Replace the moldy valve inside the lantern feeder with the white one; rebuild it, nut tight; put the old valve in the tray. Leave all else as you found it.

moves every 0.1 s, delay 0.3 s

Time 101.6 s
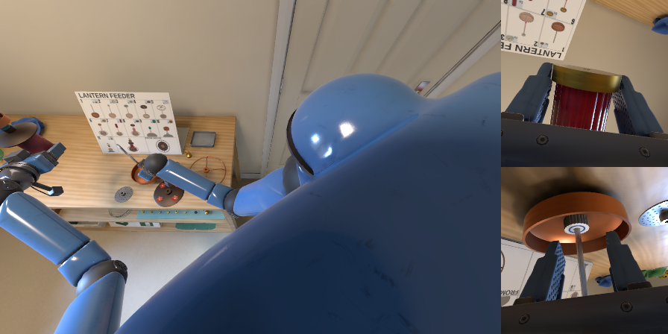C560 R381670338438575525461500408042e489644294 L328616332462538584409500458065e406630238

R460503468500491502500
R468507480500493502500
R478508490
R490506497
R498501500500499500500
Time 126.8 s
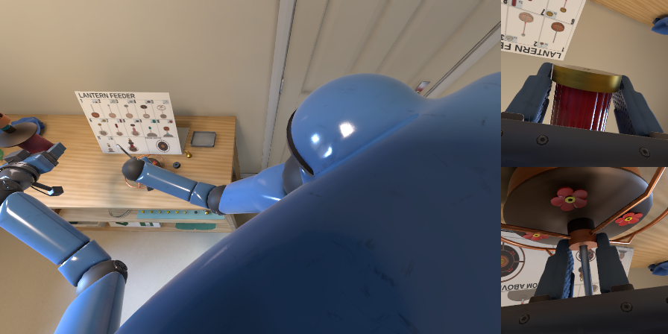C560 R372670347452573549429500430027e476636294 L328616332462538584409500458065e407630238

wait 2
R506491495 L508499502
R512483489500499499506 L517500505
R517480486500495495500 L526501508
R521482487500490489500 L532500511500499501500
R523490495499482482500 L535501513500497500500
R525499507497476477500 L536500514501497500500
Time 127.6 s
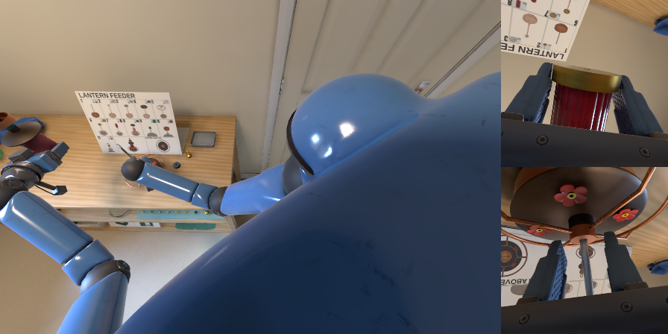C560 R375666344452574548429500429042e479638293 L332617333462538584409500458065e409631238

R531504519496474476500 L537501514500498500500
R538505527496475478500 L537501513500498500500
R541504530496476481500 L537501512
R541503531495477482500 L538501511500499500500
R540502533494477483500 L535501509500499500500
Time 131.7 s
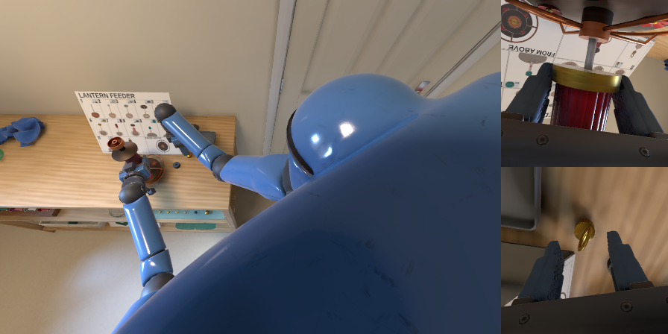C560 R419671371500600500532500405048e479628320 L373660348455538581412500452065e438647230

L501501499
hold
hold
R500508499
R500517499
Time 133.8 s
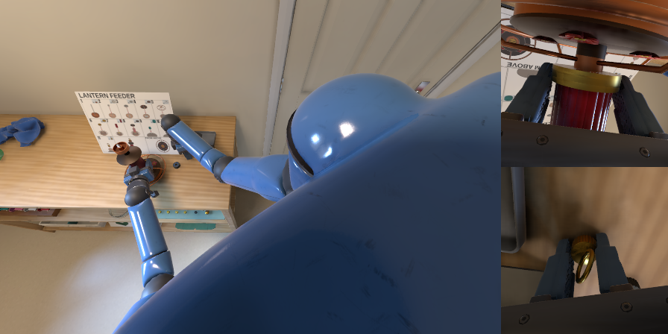C560 R419684371500600500532500405026e480629319 L373666348455538581412500452065e438647230

R497475499500496500500
R490465498500488500500
R481460497500479501500
R473459497501470501500
R468462497501463501500
R467464498501460501500
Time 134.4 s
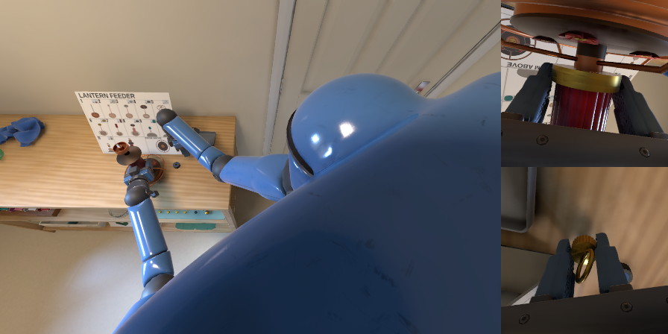C560 R418677371500600500537500407026e478627320 L373666348455538581412500452065e438647230

R467464499501459501500
R468463499502459501500
R469463497502459501500
R472463494502459500500
R474462489502460500500
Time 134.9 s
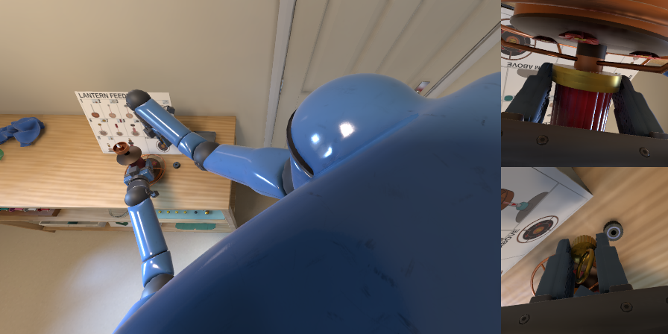C560 R400654370498600501589502455026e465611324 L373666348455538581412500452065e438647230

R476462481501462499500
R478464474500464499500
R479467469500465499500
R482471465500467498500
R485479467500472498500
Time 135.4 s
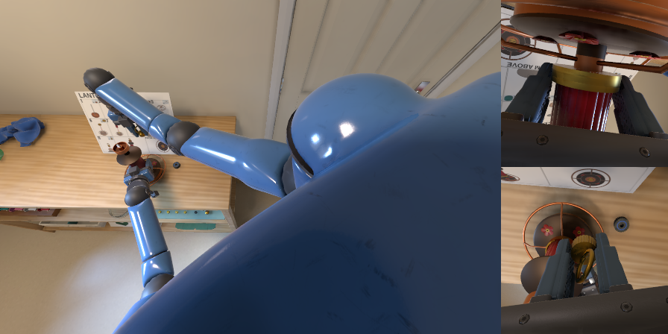C560 R385634365497600501595502530026e453591323 L373666348455538581412500452065e438647230

R489489472500478499500
R493500481500486500500
R497507490499493500500
R499507497
R500502499
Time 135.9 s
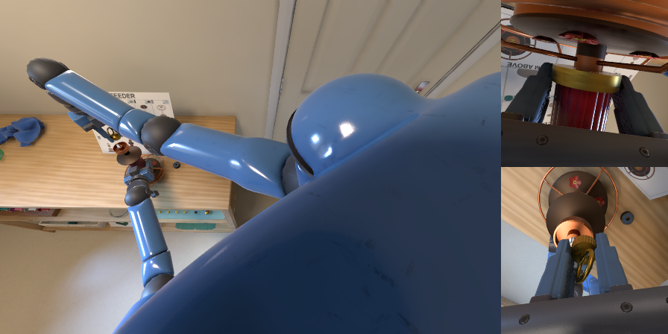C560 R375621348500600501564500577026e446581315 L373666348455538581412500452065e438647230

hold
hold
R501503500
R501507500
R501508500
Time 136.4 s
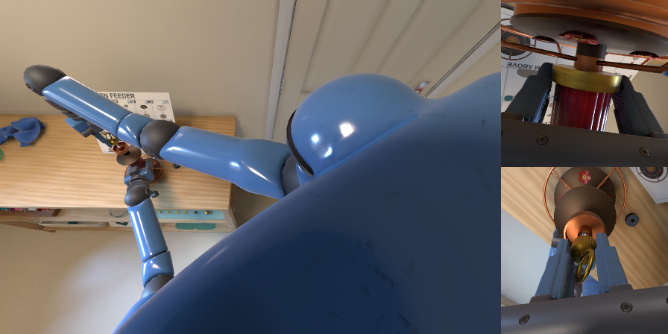C560 R374623345500600500559501581026e446582314 L373666347455538581412500452065e438647230

R500506500
R500504500
hold
hold
hold
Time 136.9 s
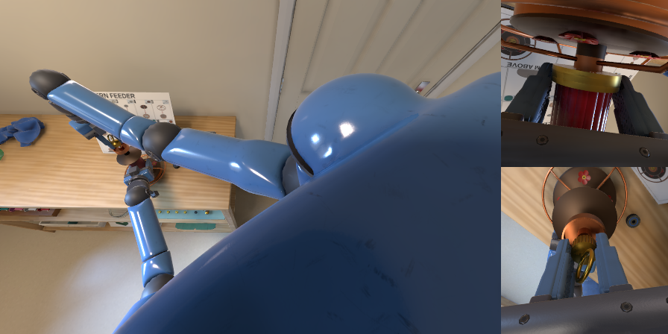C560 R374626345500600500559501581026e446584314 L373666348455538581412500452065e438647230

hold
R500503500
R501502500
R501502499
R499502499
R499502500
R501501500
R502500499
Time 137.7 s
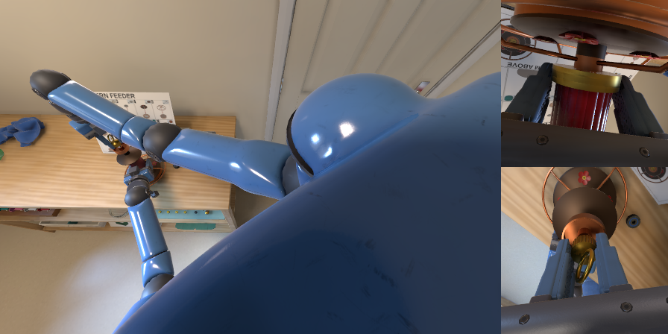C560 R374626345499600500559501581026e446584314 L373666348455538581412500452065e438647230

R501500499
R501501499
R501501499
R501501499
R501501500
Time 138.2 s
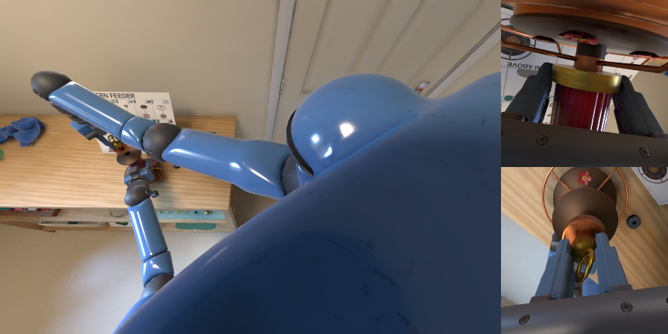C560 R374627345500600500559501581026e446584314 L373666348455537581412500452065e438647229

R501501500
hold
R501501500501500500500
R500501500
R500501499
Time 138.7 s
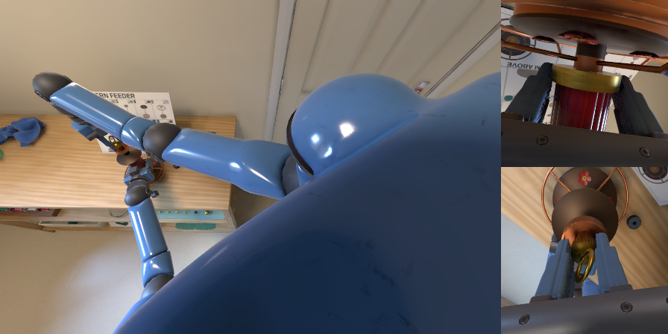C560 R374627345500600500559501581026e447584314 L373666348455537581412500452065e438647230

R501502499
hold
R501503499
R501503500499500499500
hold
R500502500
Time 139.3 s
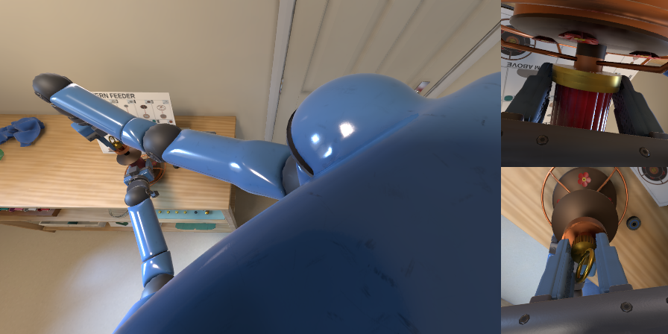C560 R374628345499600500559500581026e446585314 L373666348455538581412500452065e438647230

hold
R500500500500500500500
hold
hold
hold
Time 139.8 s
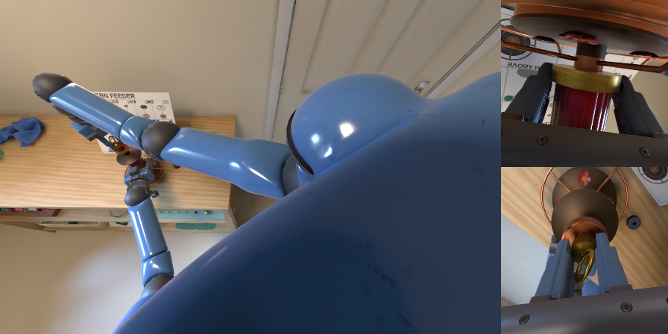C560 R374628345500600500559500581026e446583314 L373666348455538581412500452065e437647230

hold
R500500500500523500500
R500500500500546500500
R500501500500554500500
R500501500500555500500
R500501500500555500500
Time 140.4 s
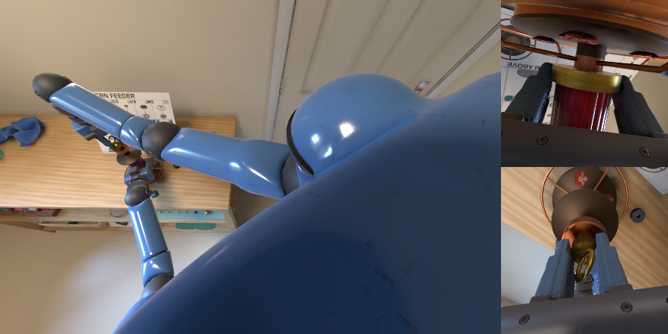C560 R374628345500600500576500565026e446583314 L373666348455538581412500452065e438647230

R500500500500554500500
R500500500500554500500
R500500500500555500500
R500500500500555500500
R500500500500555500500
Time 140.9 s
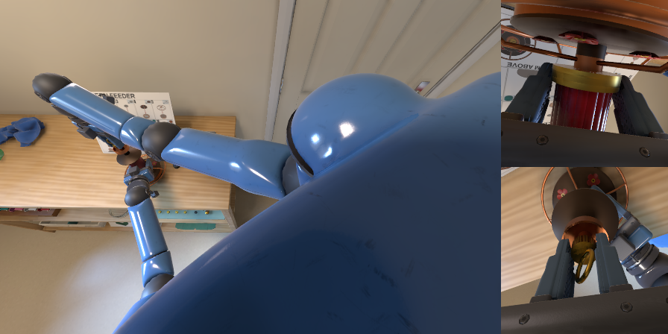C560 R374628345500600500594500467026e446584314 L373666348455538581412500452065e438647230

R500501500500555500500
R500501500500554500500
R500501500500554500500
R500501500500555500500
R500501500500555500500
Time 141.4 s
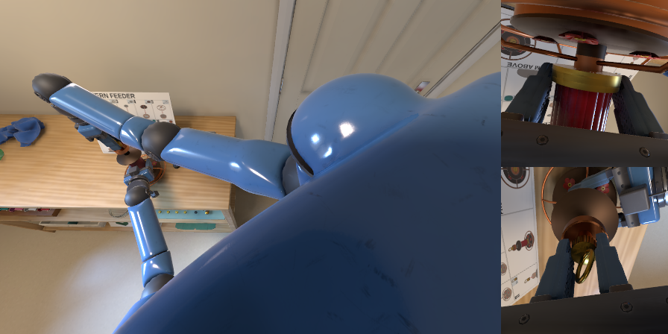C560 R374628345500600500518500402026e446583314 L373666348455538581412500452065e437647230

R500501500500554500500
R500501500500554501500
R500500500500555501500
R500500500500555500500
R500500500499555500500
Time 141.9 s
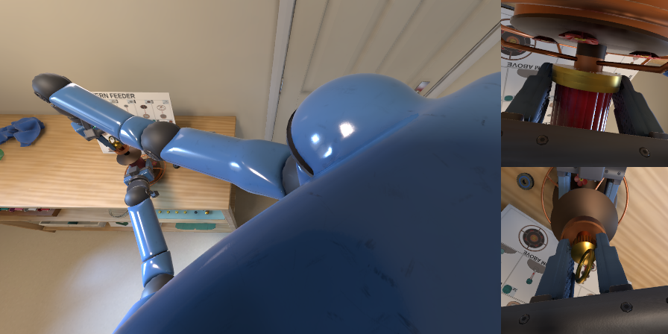C560 R374628345500600500424500435026e446583314 L373666348455538581412500452065e437647230

R500500500500555500500
R500500500500554500500
R500501500500554500500
R500501500500555500500
R500501500500555500500
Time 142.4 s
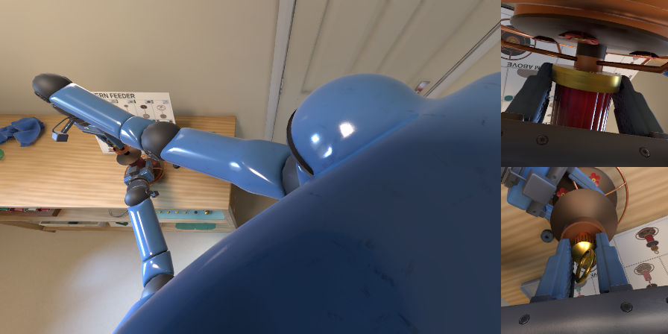C560 R374628345500600500406500533026e446583314 L373666348455538581412500452065e438647230

R500501500500555500500
R500501500500555500500
R500501500500550500516
R500501500500531500500
R500501500500511500500
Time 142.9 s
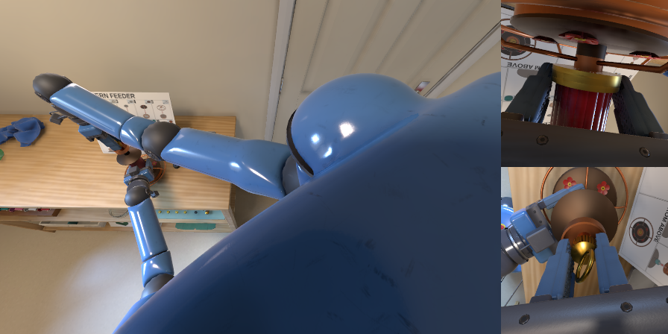C560 R374628345500600500481500598026e446583314 L373666348455538581412500452065e437647230

hold
hold
hold
hold
hold
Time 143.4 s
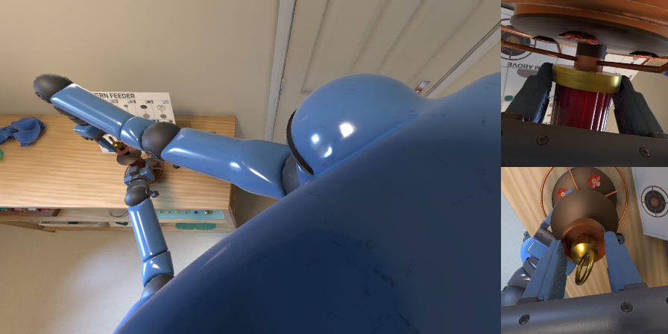C560 R374628345500600500519500598042e446583314 L373666348455538581412500452065e438647230

R500499500500477500500
R500499500500454500500
R500499500500446500500
R501500500500445500500
R501500500500445500500
R500500500500446500500
R500499499500446500500
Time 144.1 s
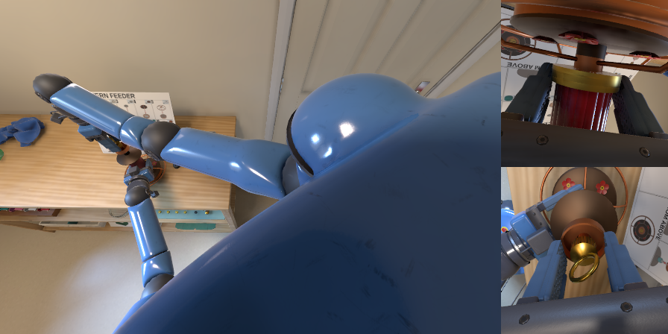C560 R374628345500600500465500594042e446583314 L373666348455538581412500452065e438647230

R500499499500445500500
R500500500500445500500
R501499500500446500500
R501499500500446500500
R500500500500445500500
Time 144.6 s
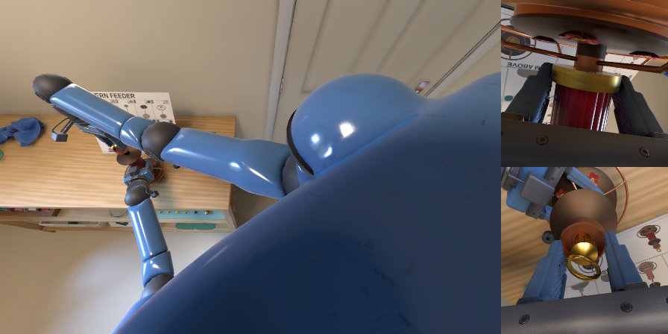C560 R374628345500600500401500516042e446583314 L373666348455538581412500452065e438647230

R500500500500445500500
R500499499500446500500
R501499499500446500500
R501499500500445500500
R500500500500445500500
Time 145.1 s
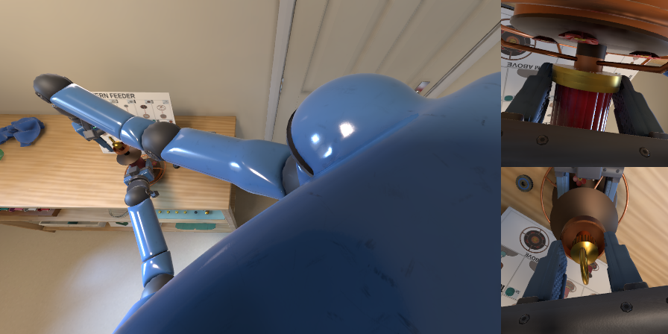C560 R374628345500600500429500430042e446583314 L373666348455538581412500452065e438647230

R500500500500446500500
R500500499500446500500
R500499500500445500500
R500499500500445500500
R501500500500446500500
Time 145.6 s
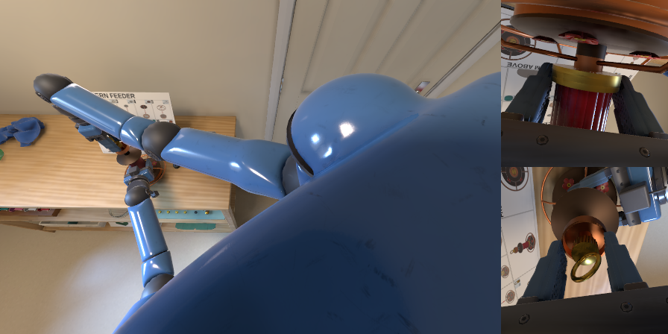C560 R374628345500600500535500406042e446583314 L373666348455538581412500452065e438647230

R501500499500446501500
R500499500500445501500
R500499500501445500500
R500499500501446500500
R501500499500446500500
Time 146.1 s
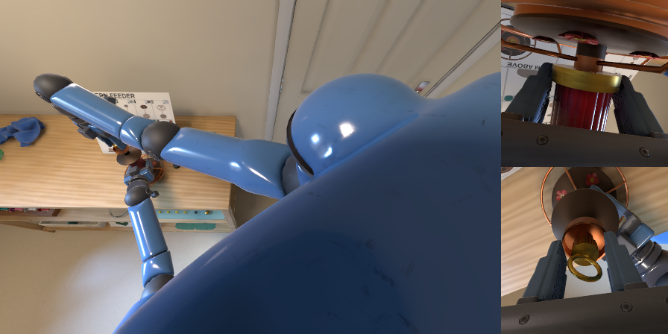C560 R374628345500600500596500473042e446584314 L373666348455538581412500452065e438647230

R501500500500449500500
R500500500500468500500
hold
hold
R500499500500500500473
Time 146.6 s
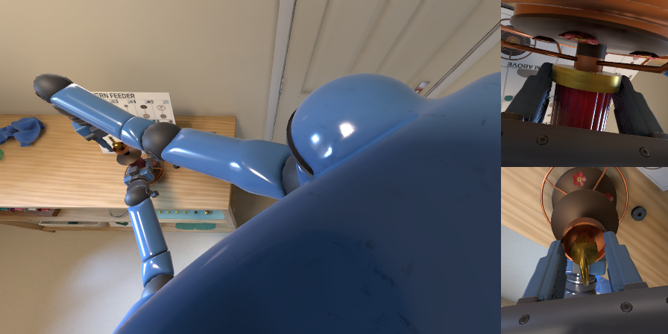C560 R374628345500600500566500575042e446584314 L373666348455538581412500452065e438647230

hold
R501500500
R501500499
hold
hold
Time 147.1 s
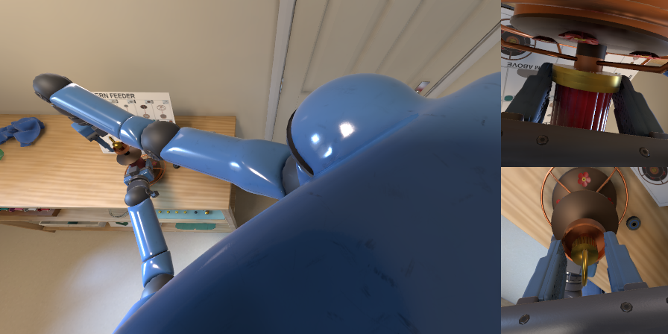C560 R374628345500600500558500581042e446583314 L373666348455538581412500452065e438647230

hold
hold
R500499500500523500500
R500499500500547500500
R500499500500554500500
R500499500500554500500
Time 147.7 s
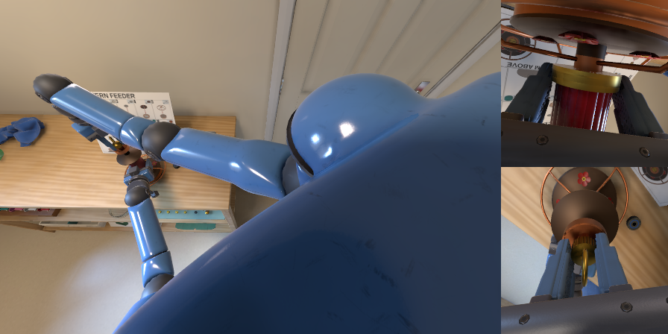C560 R374628345500600500562500578026e446583314 L373666348455537581412500452065e438647230

R500499500500554500500
R500499500500555500500
R500499500500555500500
R500499500500555500500
R500499500500555500500
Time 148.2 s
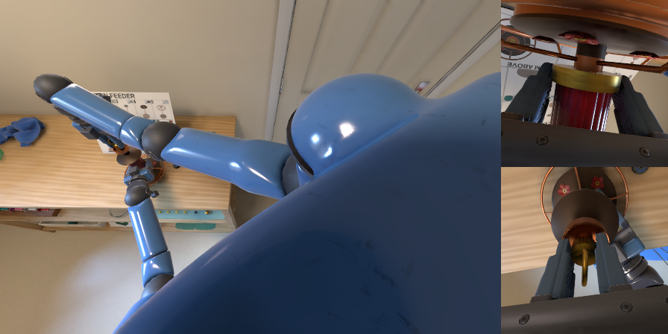C560 R374628345500600500599500487026e446583314 L373666348455538581412500452065e438647230

R500499500500554500500
R500499500500554500500
R500499500500555500500
R500499500500555500500
R500499500500555500500
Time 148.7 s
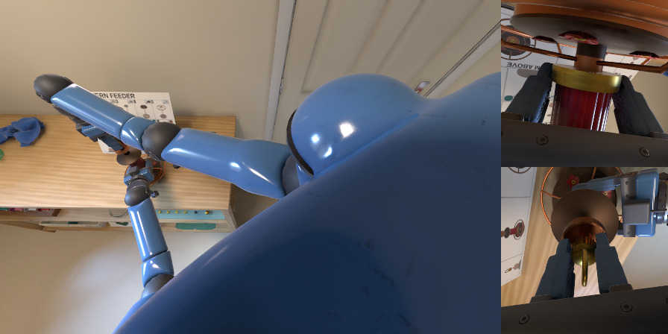C560 R374628345500600500539500408026e446584314 L373666348455538581412500452065e438647230

R500499500500555500500
R500499500500554500500
R500499500500554500500
R500499501500555500500
R500499501500555500500
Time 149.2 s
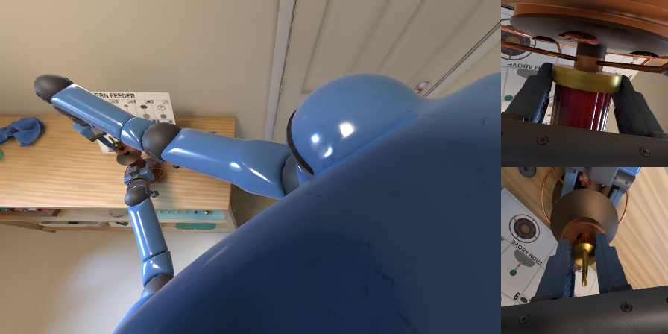C560 R374628345500600500448500415026e446584314 L373666348455538581412500452065e438647230

R500499501500555500500
R500499500500555500500
R500499500500555500500
R500499501500554500500
R500499501500554500500
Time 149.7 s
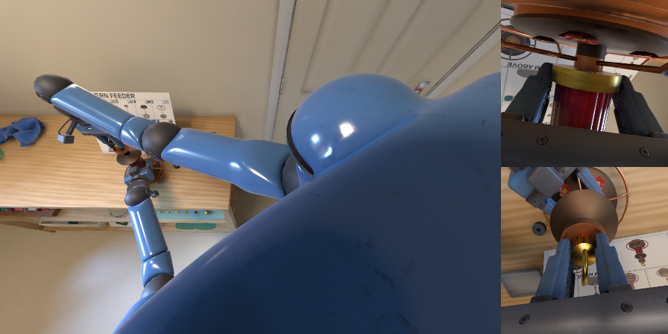C560 R374628345500600500401500513026e446584314 L373666348455538581412500452065e438647230

R500499500500555500500
R501499500500555500500
R501499500500555500500
R501499500500551500516
R501499500500531500500
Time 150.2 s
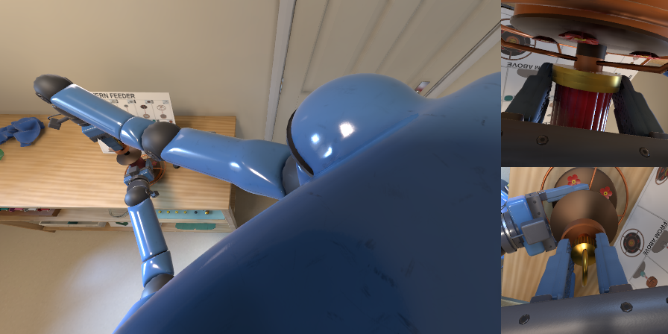C560 R374629345500600500461500592026e446583314 L373666348455538581412500452065e438647230

R501499500500511500500
hold
hold
R500500500
hold
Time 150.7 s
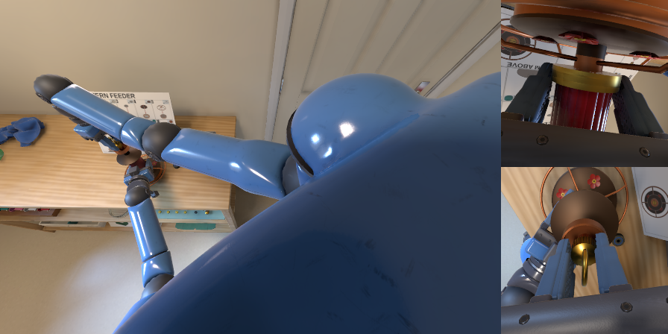C560 R374629345500600500520500598032e446584314 L373666348455537581412500452065e438647230

hold
hold
R500499499500477500500
R500499499500453500500
R501500500500446500500
R501500500500446500500
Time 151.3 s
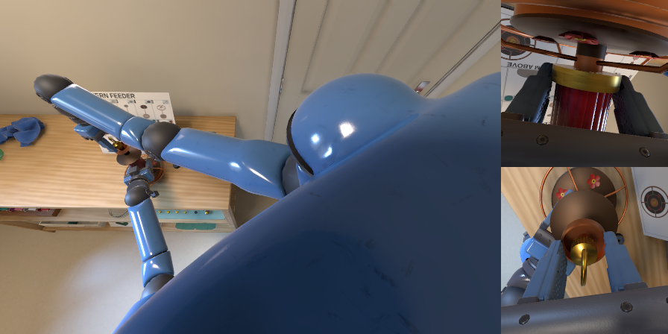C560 R374629345500600500520500598042e446583314 L373666348455538581412500452065e438647230

R500500500500445500500
R500499500500445500500
R500499500500446500500
R501499500500446500500
R501500500500445500500
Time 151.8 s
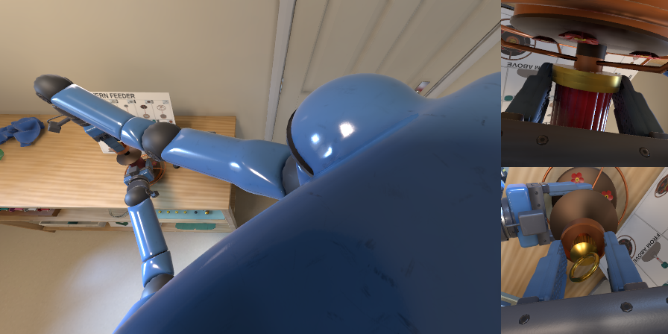C560 R374629345500600500430500571042e446584314 L373666348455538581412500452065e438647230

R500500500500445500500
R500499499500446500500
R500499499500446500500
R501500500500445500500
R501500500500445500500
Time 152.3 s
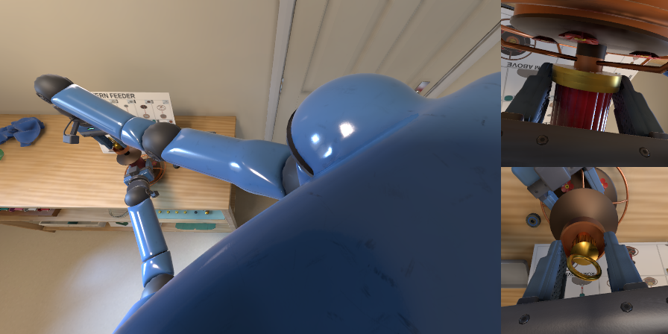C560 R374629345500600500403500475042e446584314 L373666348455538581412500452065e438647230

R500500500500446500500
R500499500500446500500
R500499500500445500500
R500499500500445500500
R501499499500446500500
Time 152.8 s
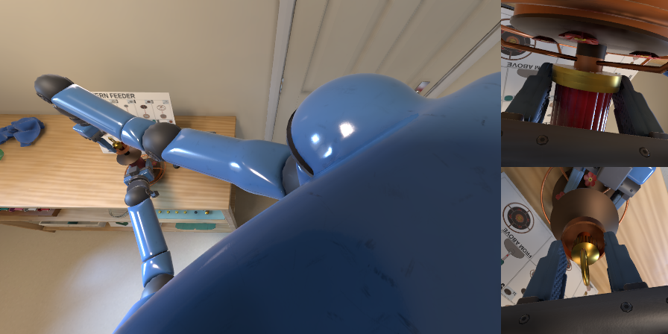C560 R374629345500600500473500404042e446584314 L373666348455538581412500452065e438647230

R501500499500446500500
R500500500500445500500
R500499500500445501500
R500499500500446501500
R501500500501446500500
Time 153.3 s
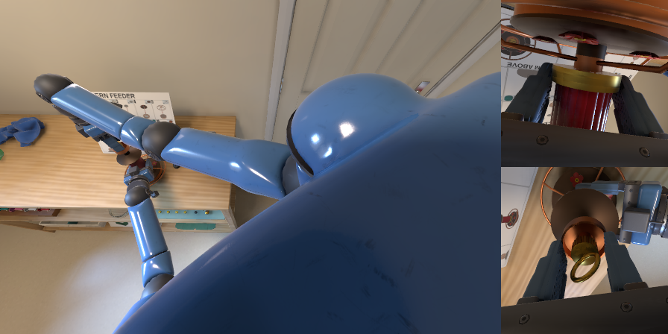C560 R374629345500600499570499428042e446583314 L373666348455538581412500452065e438647230

R500499500501445500500
R500500499500445500500
R500500500500446500500
R501500500500450500500
R501499500500469500500
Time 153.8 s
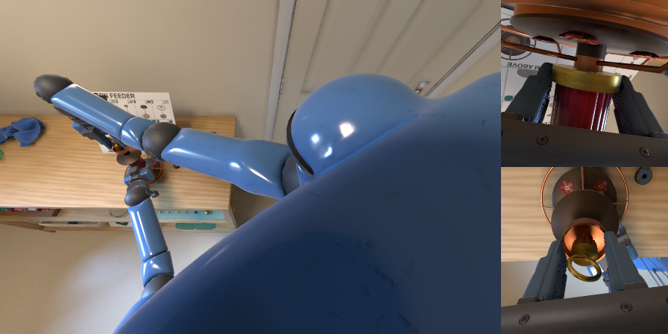C560 R374628345500600500597500524042e446584314 L373666348455538581412500452065e438647230

R500499500500489500500
hold
R500500499500500500473
hold
hold
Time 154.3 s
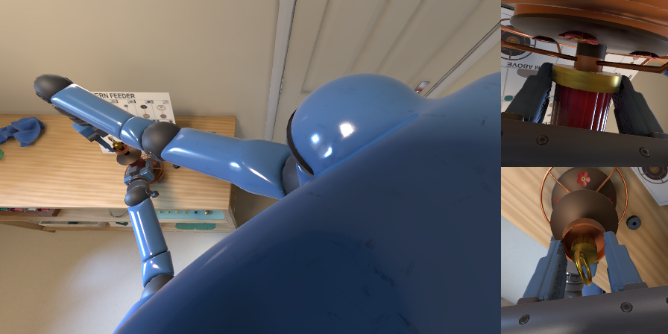C560 R374628345500600500559500581042e446583314 L373666348455538581412500452065e438647230

hold
hold
hold
hold
hold
